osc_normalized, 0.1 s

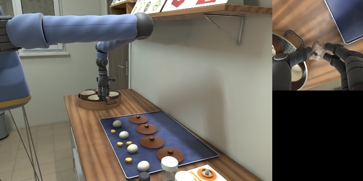R 662 -51 131, 12 8 -99, -81 -56 -15, 30, tips 0 -26 176, 15 28 178, -15 25 177. Base. Camera -81 -1188 599, 64 71 -29, 74 -67 2

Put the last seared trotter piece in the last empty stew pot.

[0.023, 0.109, 0.000, 0.013, -0.005, -0.113, 0.81, 0.000, 0.000, 0.000, 0.000, 0.000, 0.000, 0.000, 0.000, 0.000, 0.000, 0.000, 0.000]
